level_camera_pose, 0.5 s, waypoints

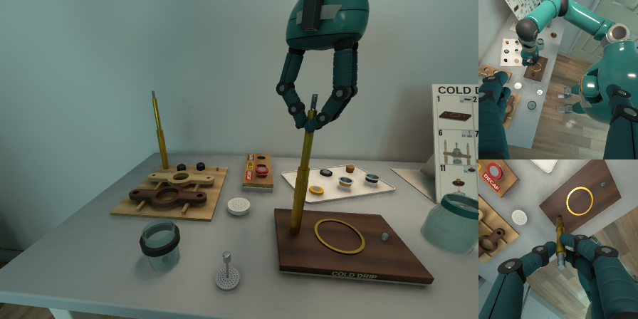R 99 59 275, -1 100 0, 76 1 -65, 2, tips 0 -10 146, 12 10 147, -12 8 147. L -125 -329 164, 69 72 -6, 9 -17 -98, 126, tips 0 75 145, 12 -74 147, -12 -74 147. Base. Head -9 24. Camera 1052, 0 41 91, 100 0 0
R525515319499600500576501435002t500500500i500500500m500500500 L469418291569572494509483402126t500500500i500500500m500500500 B500500500 E500500

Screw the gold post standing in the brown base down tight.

R525515319500600501509501400000t500507497i500496498m500497498
